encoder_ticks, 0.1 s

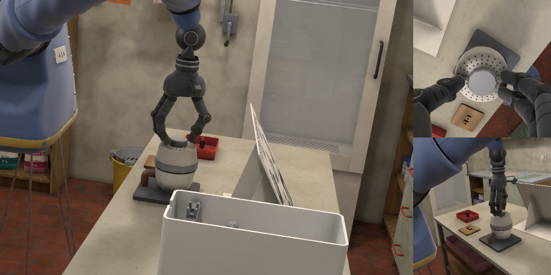R joints 129 39 -117 140 -68 18 -18, 508 -168 949, -1 0 -100, -91 -42 1, 53, tips 0 -39 177, 15 37 178, -15 37 178. Torso joints 573. Camera 623 -1886 1493, -2 95 -30, 99 6 11
3512,2495,715,3636,1280,2257,1842,53,0,-39,177,15,37,178,-15,37,178,573

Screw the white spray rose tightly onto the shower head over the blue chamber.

3514,2493,713,3636,1281,2256,1576,54,0,-39,177,15,37,178,-15,37,178,573
